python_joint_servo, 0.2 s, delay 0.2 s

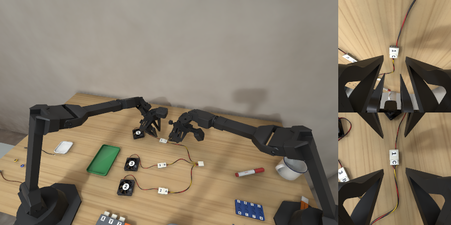R joints 51 40 67 15 50 147, 410 30 57, 10 45 -89, 97 -23 -1, 40. L joints 36 31 81 27 62 -80, 430 103 61, -12 -42 -90, 97 -24 -2, 40. Camera -77 6 674, 73 5 -68, 7 -100 0
right.servo_j([0.894, 0.690, 1.161, 0.265, 0.874, 2.572])
right.gripper.move(0.040)
left.servo_j([0.621, 0.541, 1.406, 0.480, 1.086, -1.389])
left.gripper.move(0.040)

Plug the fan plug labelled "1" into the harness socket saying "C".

right.servo_j([0.887, 0.620, 1.079, 0.163, 1.139, 2.644])
right.gripper.move(0.039)
left.servo_j([0.608, 0.466, 1.320, 0.312, 1.266, -1.281])
